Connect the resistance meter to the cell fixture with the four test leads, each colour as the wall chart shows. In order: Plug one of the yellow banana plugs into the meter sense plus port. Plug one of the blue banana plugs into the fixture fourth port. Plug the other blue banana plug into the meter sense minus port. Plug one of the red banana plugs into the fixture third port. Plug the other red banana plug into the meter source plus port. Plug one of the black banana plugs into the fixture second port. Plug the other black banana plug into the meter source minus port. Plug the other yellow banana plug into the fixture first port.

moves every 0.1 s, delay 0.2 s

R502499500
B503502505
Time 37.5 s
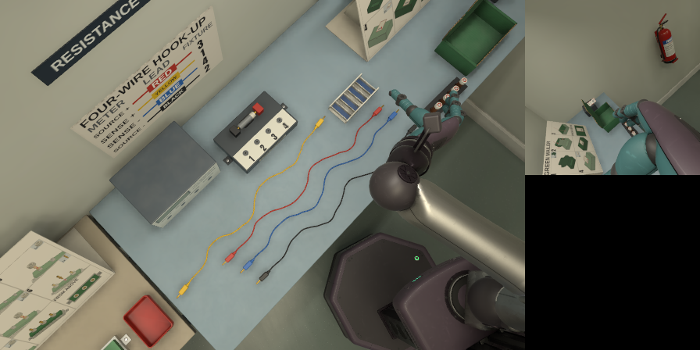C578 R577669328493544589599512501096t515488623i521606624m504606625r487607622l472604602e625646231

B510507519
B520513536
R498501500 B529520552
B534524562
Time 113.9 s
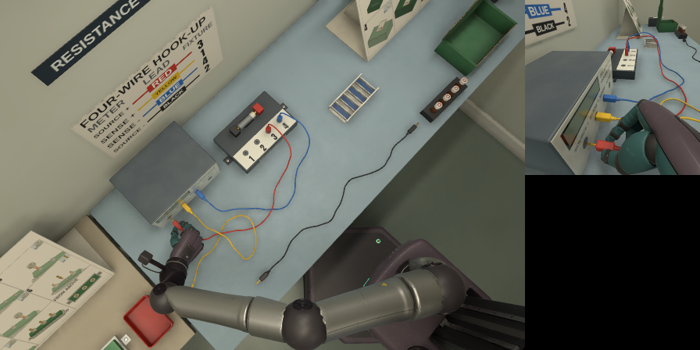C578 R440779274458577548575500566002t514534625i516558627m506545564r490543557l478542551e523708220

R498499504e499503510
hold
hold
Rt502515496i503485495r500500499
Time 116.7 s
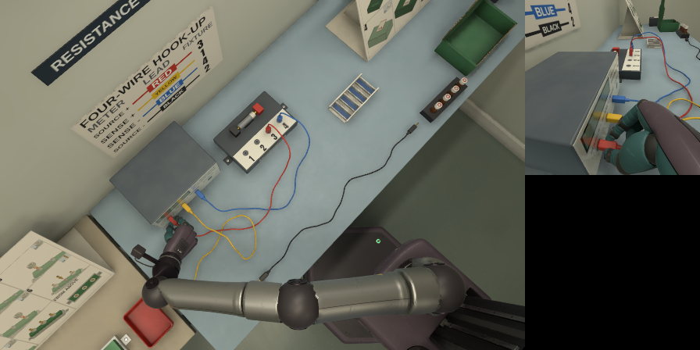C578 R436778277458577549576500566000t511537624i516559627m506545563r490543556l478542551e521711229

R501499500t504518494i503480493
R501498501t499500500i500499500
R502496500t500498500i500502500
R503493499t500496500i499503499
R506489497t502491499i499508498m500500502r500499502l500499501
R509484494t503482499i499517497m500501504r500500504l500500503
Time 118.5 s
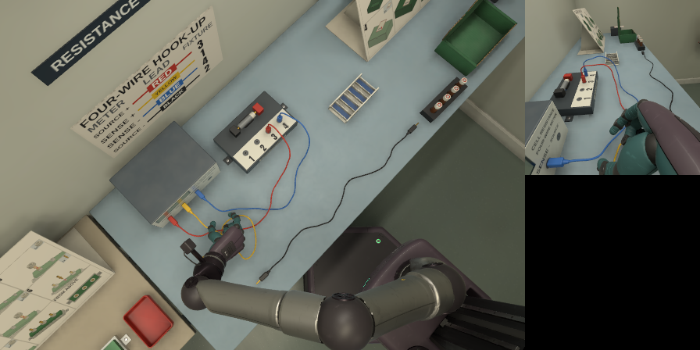C578 R480762278473576559591500541023t515520624i515574625m506543574r490540566l478539559e542673225

R581495523500520500500e527475509
R579498529500520499500e523480511
R577502534499519499500e519484514
R575504537499519499500e516487517
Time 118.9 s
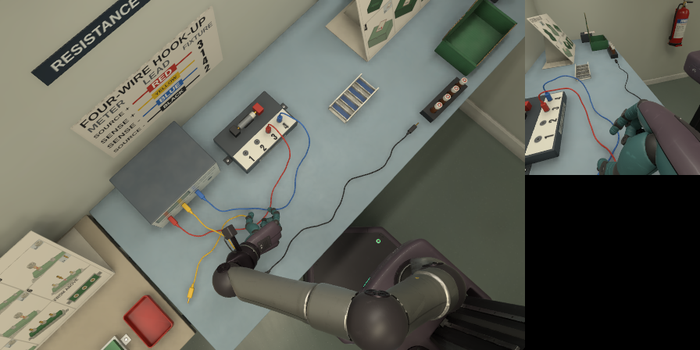C578 R506760284486576563598501522023t515520624i515574625m506543574r490540566l478539559e552664228

R575505540499519500500e513489519
R574506541500519500500
R575506541500518500500
R574506541500518500500
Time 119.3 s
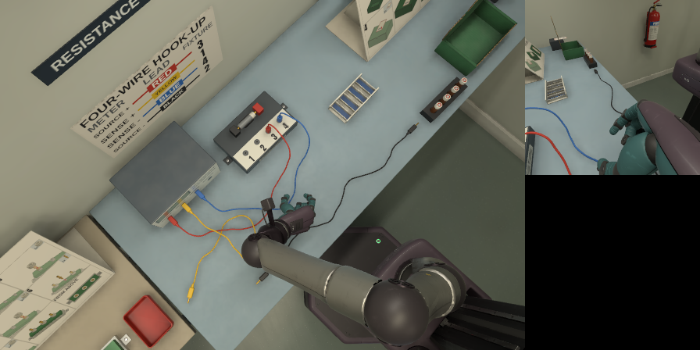C578 R530761297499577564600500501023t515520624i515574625m506543574r490540566l478539559e557660234

R574507541500518500500
R574509542500518500500e500503526
R574510542500519500500e497506528
R574511541500519500500e495509532
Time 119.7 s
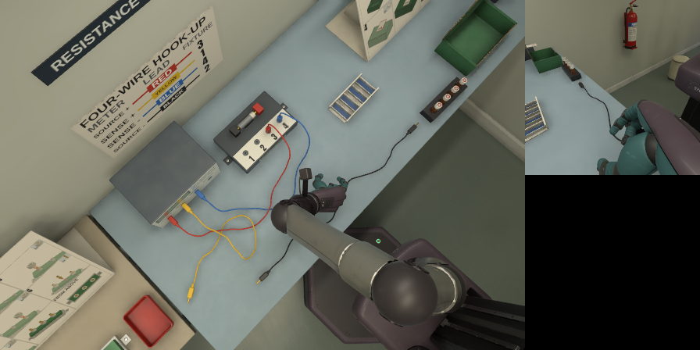C578 R554764311512577563598500481023t515520624i515574625m506543574r490540566l478539559e559659242

R574511541500518500500e494511538
R574511541500518500500e495513543
R573512541500518500500e499515549
R572513541500518500500e507516556
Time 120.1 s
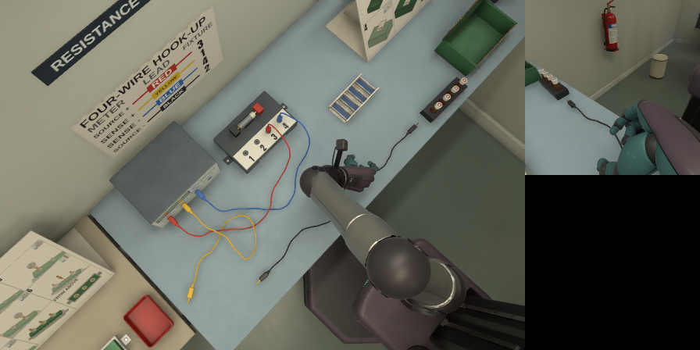C578 R578768325525577559592500461023t515520624i515574625m506543574r490540566l478539559e557662254

R568515540500517500500e511519559
R563518537500516500500e518520560
R552522532500514500500e519522556
R541524527500512500500e521521551
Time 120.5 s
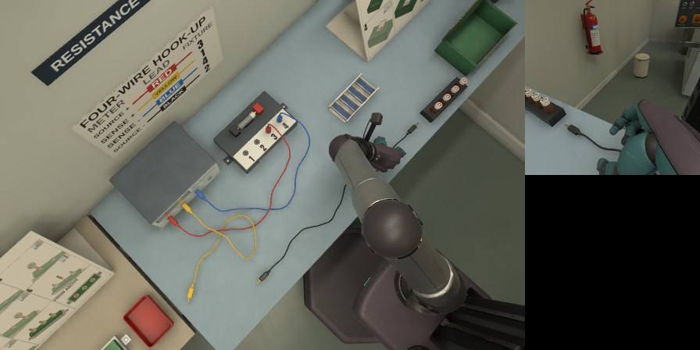C578 R600772339536577552582500443023t515520624i515574625m506543574r490540566l478539559e559668272

R528522519500509500500e516519540
R518517513500507500500
R510511507
hold
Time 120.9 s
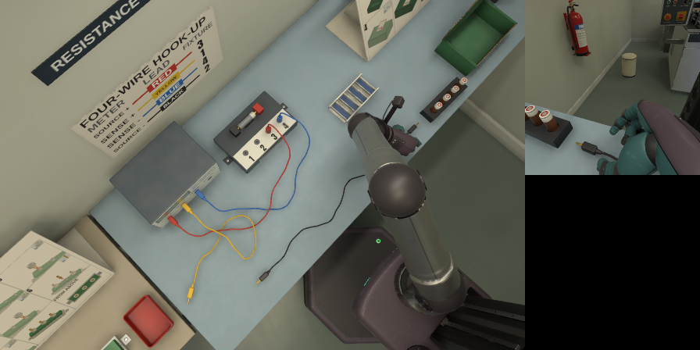C578 R613780348543577547574500433023t515520624i515574625m506543574r490540566l478539559e564674287

hold
hold
hold
R502501501t500505500i500495500
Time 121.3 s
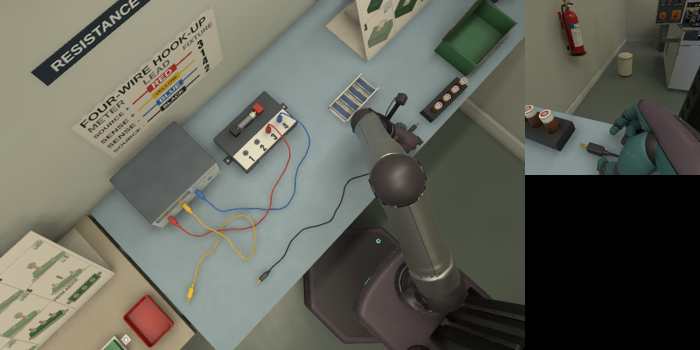C578 R615782349544577546572500431023t515520624i515574625m506543574r490540566l478539559e564676288

R504504503500501501500e507502507
R507507507500502501500i500495500e512505513
R510510508501503501500t500502499i500496499e512508516
R509512508t501512497i502487497m500500498r500501498l501500499e508510515
R507512506t500504499i500495499m500500501r500500499l501500500
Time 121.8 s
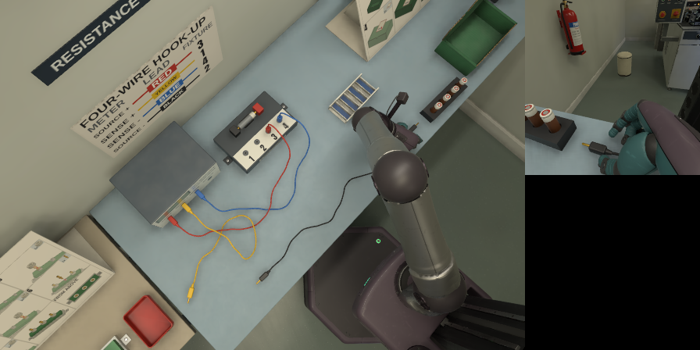C578 R617784351544577545571500430015t515525624i515568625m506543574r490540566l478539559e567677292

R504510503t501512497i501488497m500500498r500500498l500500498
R503507501500500500500t500495502i499506502m500500501r500500501l500500501
Ri499507502
Rt499492502i499509502
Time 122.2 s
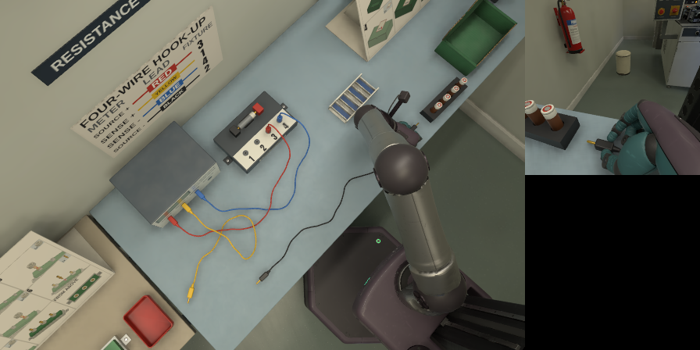C578 R618787353545577545570501429004t516533623i516560624m507543572r490540565l479539558e568679295

Rt499495501i499505501
hold
Ri499504501
Rt498497501
Rt499505500i500496500
R501500500
R501500500t499507500i500494500
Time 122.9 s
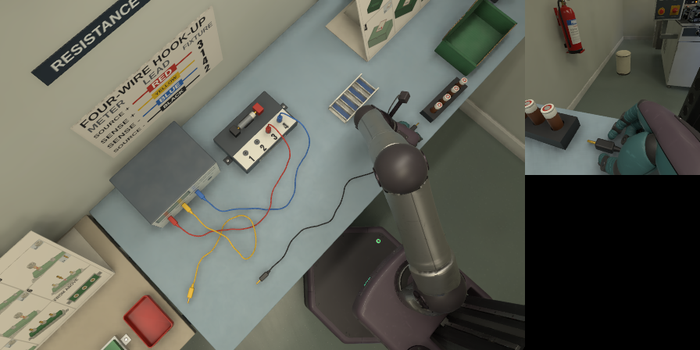C578 R618787353545577545570501429012t516527625i515565625m507543574r490540566l479539560e568680295

Rt499506500i500494500
Rt499506500i500495500
Rt499506500i501494500
Rt499506498i501494498
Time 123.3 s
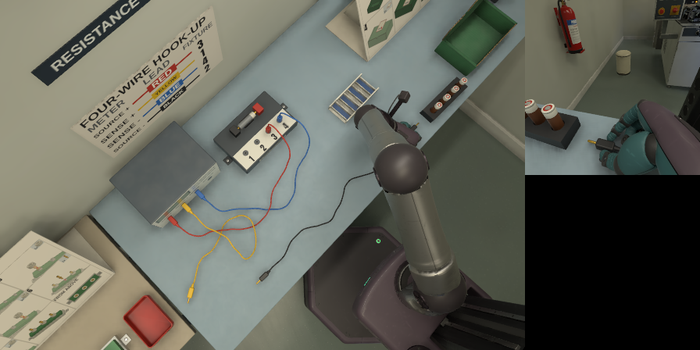C578 R619787353545577545570501429004t516532625i515560626m507543574r490540566l479539560e568680295

Rt500512495i502488495m500500498r500500498l500500498
Rt501518493i503483493m500500497r500500497
Rt500514495i502488495m500500497l501500497
Rt499509498i501493498m500500497r500500497
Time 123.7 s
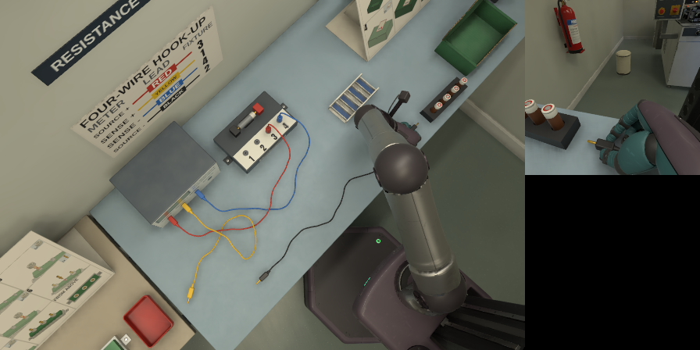C578 R619787353545577545570501429002t516534625i516558625m507543573r490540565l479539559e568680295

Rm500500497r500500497l501501498
Rm500500497r500500497l500500498
Rt500508497m500500497r500500497l500500498
R500499499t500510497i502490497m500500497l500500498
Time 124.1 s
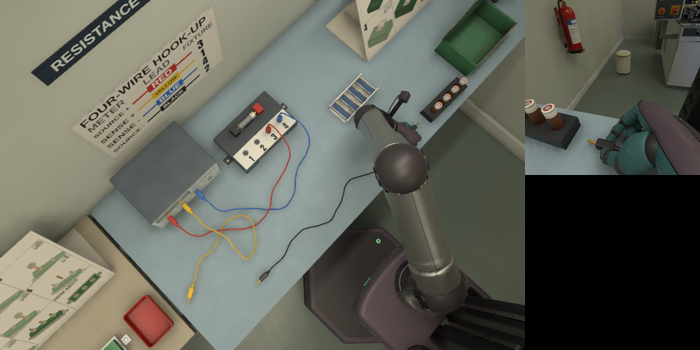C578 R619787353545577545570501429002t516534625i516559626m507544569r490540561l479540556e568680295

R500495499t500508497i502491497m500500497r500501498l500501498
R498490499499499500500l500501498
R494482497498497499500m500501498r499501498
R489477495496493498500r499501499l500501499
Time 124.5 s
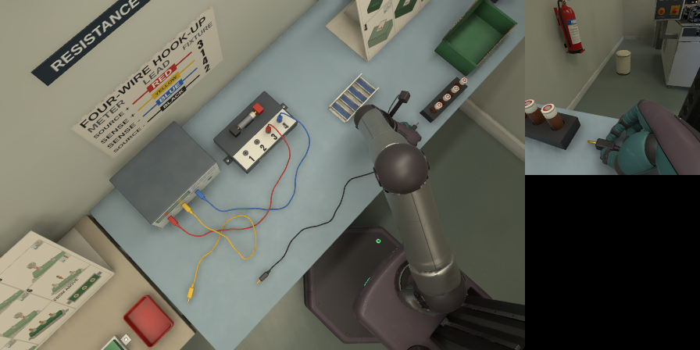C578 R618787353545577545570501429002t516534625i516558626m507544565r491541558l479540553e568679294

R480475492492488495500
R471476490489483494500
R462478487486478492500
R456480486484474491500
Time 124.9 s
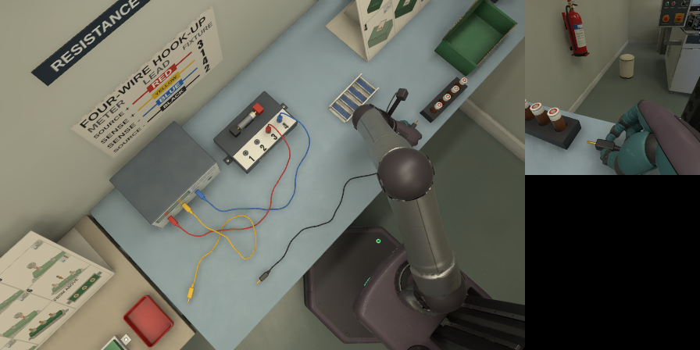C578 R614780351543579544576494435002t516534624i517558626m507545564r490542557l478541552e567674289

R453482484483472490500e485487470
R451482483482471490500t502511497i501491497r500501499e486488470
R450482483482470490500t502510497
R450482483481470490500t501509498i500492498m500500499
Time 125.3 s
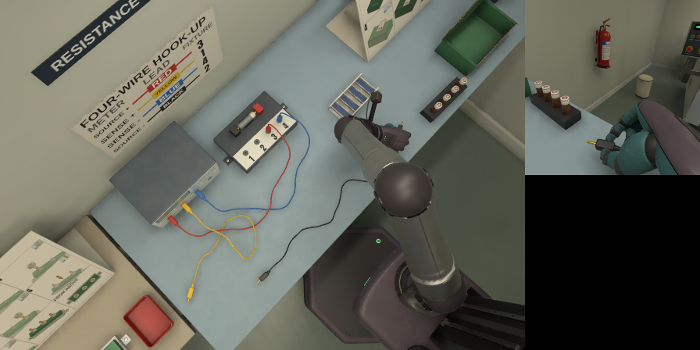C578 R602774347540582542588479458002t516534624i517558626m507545564r490542557l478541552e565670282

R450483484481470490500t501510497i501491497l500500499
R450483484481470490500t501508498i501492498
R450483484482470489500
R450484484482470490500i501492497
